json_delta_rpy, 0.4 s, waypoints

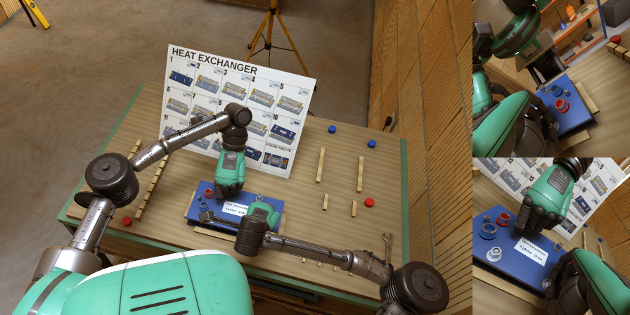R 403 -59 72, 0 -1 -100, 100 -8 0, 2, tips 17 34 106, 19 57 109, 6 44 63, -10 41 57, -22 41 51. L 495 47 71, 0 0 -100, 100 10 0, 1, tips 18 -34 106, 18 -58 109, 6 -44 64, -10 -41 57, -21 -41 52. Base. Camera 14 -89 907, 58 13 -81, 26 -96 4

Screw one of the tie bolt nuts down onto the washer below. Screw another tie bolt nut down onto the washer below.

{"right": {"position": {"x": -1.6, "y": 1.3, "z": -0.4}, "rotation": {"roll": 0.4, "pitch": 0.1, "yaw": 2.8}, "thumb": {"thumb_x": 0.2, "thumb_y": -1.1, "thumb_z": 0.0}, "index": {"index_x": 0.2, "index_y": 1.0, "index_z": 0.1}, "middle": {"middle_x": 0.0, "middle_y": 0.0, "middle_z": 0.1}, "ring": {"ring_x": 0.8, "ring_y": 0.2, "ring_z": -0.2}, "little": {"little_x": 0.4, "little_y": 0.0, "little_z": -0.2}}, "left": {"position": {"x": 0.2, "y": 2.2, "z": -0.4}, "rotation": {"roll": 0.0, "pitch": 0.0, "yaw": 2.6}, "thumb": {"thumb_x": -0.1, "thumb_y": 1.1, "thumb_z": 0.0}, "index": {"index_x": -0.2, "index_y": -0.9, "index_z": 0.0}, "middle": {"middle_x": 0.0, "middle_y": 0.3, "middle_z": 0.5}, "ring": {"ring_x": 0.5, "ring_y": 0.6, "ring_z": 0.6}, "little": {"little_x": 0.4, "little_y": 0.2, "little_z": 0.0}}, "base": {"forward": 0.2, "left": -0.1, "turn_left": 0.0}}
